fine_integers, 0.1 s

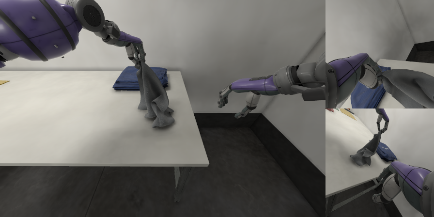R 490 -229 929, 9 6 -99, 81 58 11, 45, tips 15 17 124, 21 77 126, 4 77 125, -12 77 122. L 695 100 1013, 21 -15 -97, -79 55 -25, 0, tips 15 -44 121, 21 -57 125, 4 -57 124, -13 -53 122. Base. Head 0 40. Camera 209 0 1170, 76 0 -64, 0 -100 0
49020,-22925,92931,14054,27523,1506,4468,1489,1707,12444,2086,7673,12560,423,7677,12550,-1238,7721,12174,69496,10045,101265,-13901,26627,-3438,0,1464,-4373,12120,2101,-5695,12478,412,-5695,12442,-1267,-5330,12194,0,0,0,-1,7007

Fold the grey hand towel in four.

48833,-23010,93033,13916,27545,1689,4567,1509,1739,12445,2084,7712,12560,424,7692,12547,-1238,7821,12174,68852,9803,103485,-13784,26396,-4006,0,1741,-5511,11607,2025,-4683,12064,379,-5357,12245,-1267,-5323,12195,-2,14,0,-11,7007
